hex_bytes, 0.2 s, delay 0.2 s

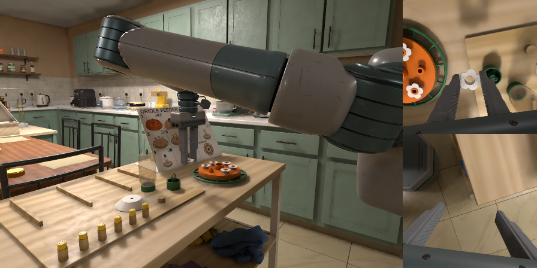R 424 146 1096, -20 97 -11, -46 0 89, 97. L -44 228 822, 0 100 -1, -62 0 -78, 36. Base. Camera 1154, 0 17 99, 100 0 0

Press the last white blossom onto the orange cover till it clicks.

7FB8018018008008003EA82867D89180981284ECB9800800800
